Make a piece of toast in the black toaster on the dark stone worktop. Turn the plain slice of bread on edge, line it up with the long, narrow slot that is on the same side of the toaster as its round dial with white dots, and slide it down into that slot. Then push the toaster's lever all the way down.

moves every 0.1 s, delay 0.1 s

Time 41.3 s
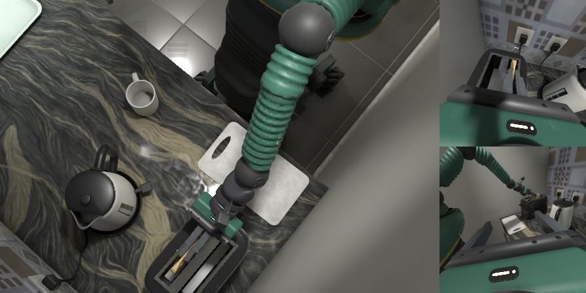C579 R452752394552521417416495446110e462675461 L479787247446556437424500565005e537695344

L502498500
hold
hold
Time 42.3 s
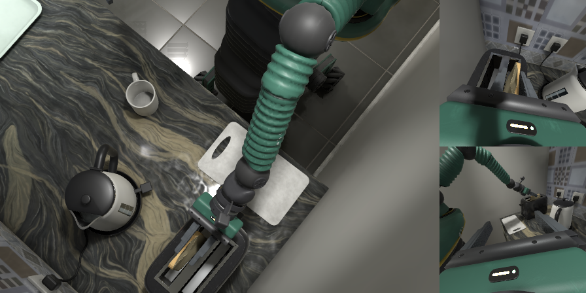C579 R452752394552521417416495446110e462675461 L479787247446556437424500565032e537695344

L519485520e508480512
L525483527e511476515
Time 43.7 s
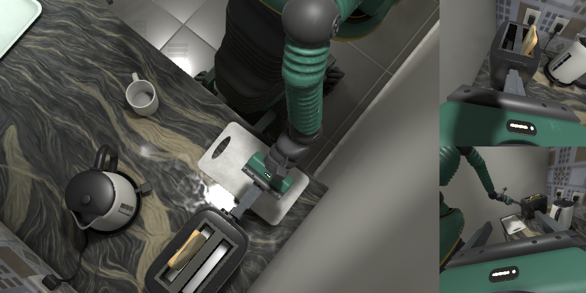C579 R452752394552521417416495446110e462674461 L509800272445553435424500564000e537692346

L501527501e481529495
L500528500
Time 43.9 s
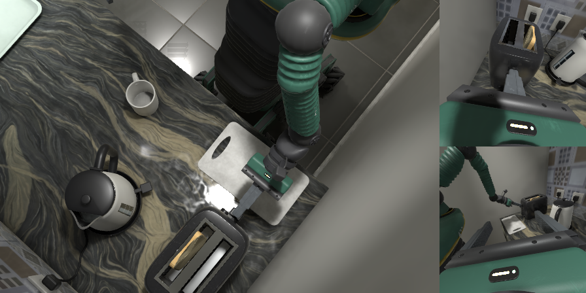C579 R452752394552521417416495446110e462675461 L509803272445553435423500564000e534697345

L500528499
L501526500e486527497
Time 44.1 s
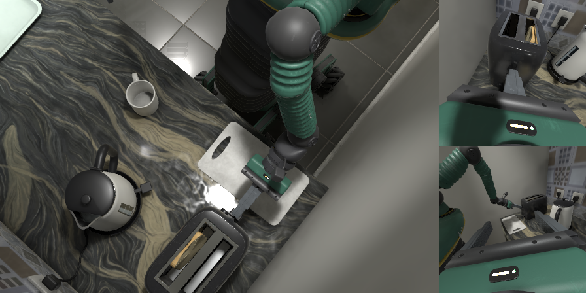C579 R452752395552521417416495446110e462675461 L509809272445552435424500565000e531702343

L502524500e485525500
L501519500
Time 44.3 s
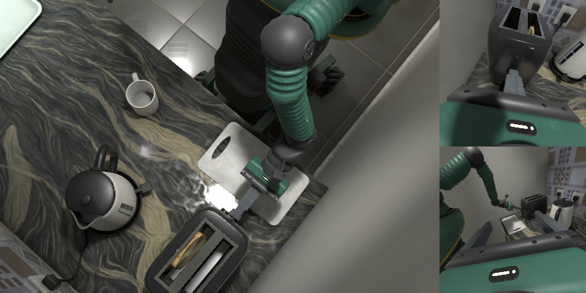C579 R452752395552521417416495446110e462675461 L509813272445552435424500564000e529707343

L501510500
hold
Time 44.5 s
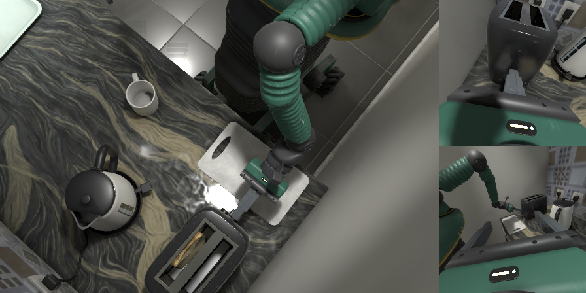C579 R452752394552521417416495446110e462675461 L509817271445552435424500565000e527711342

hold
hold
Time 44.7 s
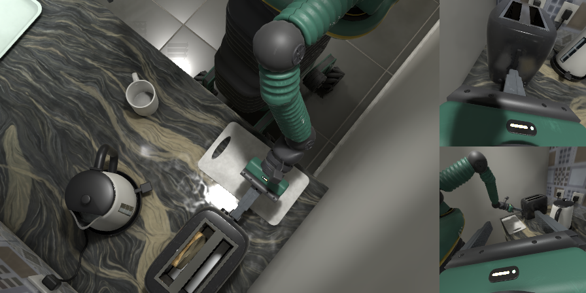C579 R452752395552521417416495446110e462675461 L509817272445551434424500564000e527712342

hold
L503498502
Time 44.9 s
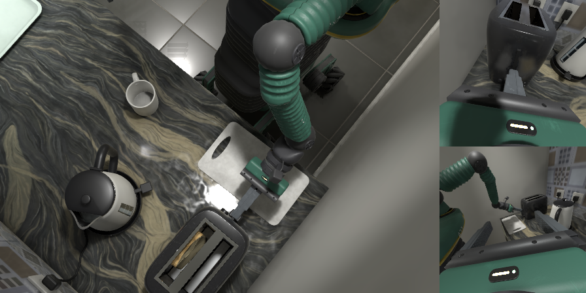C579 R452752395552521417416495446110e462675461 L509817272445551434424501564000e527712342

L507487506
L514480514504500497500
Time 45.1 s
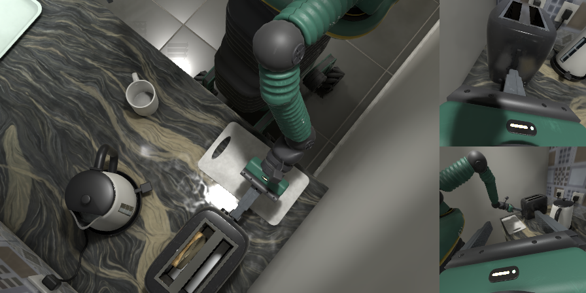C579 R452752395552521417416495446110e462675461 L509817273445552435423500564000e527711343

L522479524506500496540
L525481530506500495540
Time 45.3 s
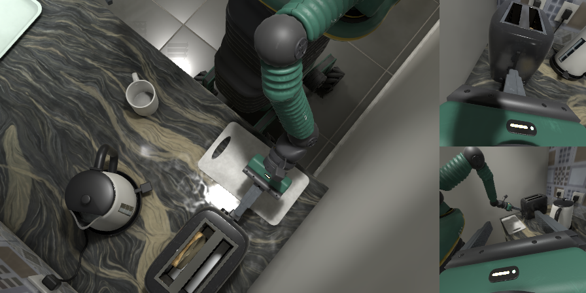C579 R451752394552521417416495446110e462675461 L512813275446555436423500564000e528705345

L524484529505500495540
L520488523505500496540e511477509
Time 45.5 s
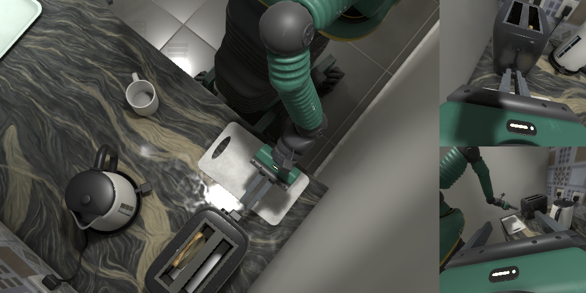C579 R452752394552521417416495446110e462675461 L517809281448560438423500564019e529698348

L514492517504500497536e511482506
L509495509e506490504
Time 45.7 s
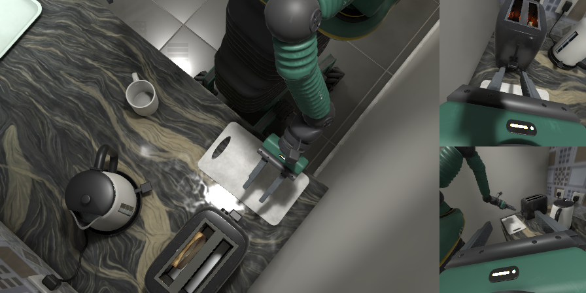C579 R452752394552521417416495446110e462675461 L521807286450563440423500564048e532693350

hold
L501499501
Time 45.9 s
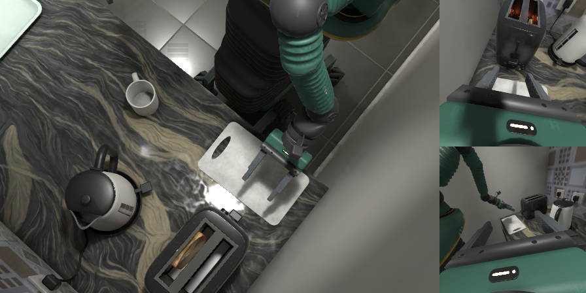C579 R452752394552521417416495446110e462675461 L523806289451565441423500564070e533691351

hold
hold
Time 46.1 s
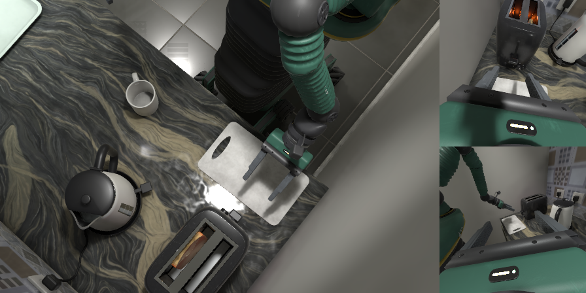C579 R452752394552521417416495446110e462675461 L523806289451565441423500564070e533691351

hold
hold
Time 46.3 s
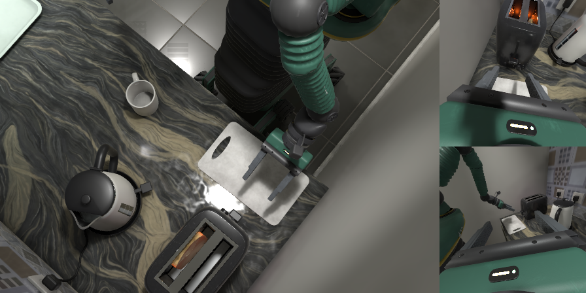C579 R452752394552521417416495446110e462675461 L523806289451565441423500564070e533691351

hold
hold
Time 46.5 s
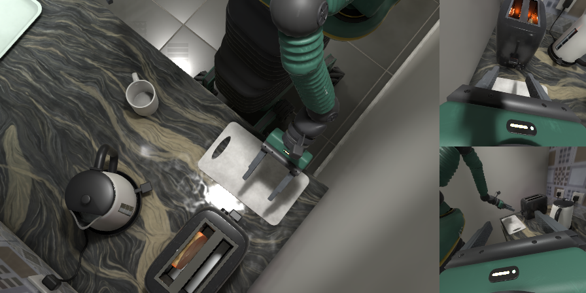C579 R452752394552521417416495446110e462675461 L523806289451565442423500564070e533691351

hold
hold
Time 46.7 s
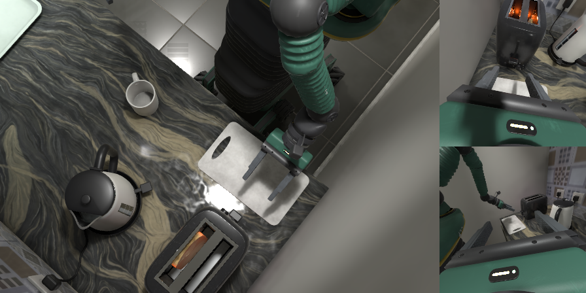C579 R452752394552521417416495446110e462675461 L523806289451565442423500564070e533691351

done
